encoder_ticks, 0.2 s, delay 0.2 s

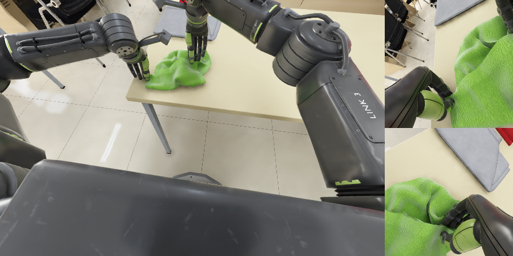R joints 91 -7 -85 48 77 -84 46, 560 84 44, -38 -5 -93, 91 14 -38, 14, tips 15 34 123, 21 62 125, 4 64 124, -13 63 121, -28 65 109. L joints 86 56 -88 118 57 -87 85, 474 237 16, -10 -5 -99, -92 -37 11, 0, tips 14 -45 122, 17 -58 125, 4 -58 125, -13 -53 121, -28 -54 109. Torso joints 257. Base. Head 9 63. Camera 84 11 425, 45 7 -89, 15 -99 0
3085,1972,1084,2593,2925,1093,2573,14,15,34,123,21,62,125,4,64,124,-13,63,121,-28,65,109,3030,2680,1047,3385,2699,1060,3013,0,14,-45,122,17,-58,125,4,-58,125,-13,-53,121,-28,-54,109,257,0,0,2048,2145,2766

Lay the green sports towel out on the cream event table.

3085,1971,1084,2591,2925,1093,2572,20,15,29,124,21,65,126,4,64,125,-13,64,121,-28,67,109,3026,2680,1043,3383,2699,1061,3013,0,20,-74,106,19,-37,116,5,-49,121,-13,-53,121,-28,-54,109,256,0,0,2048,2145,2766
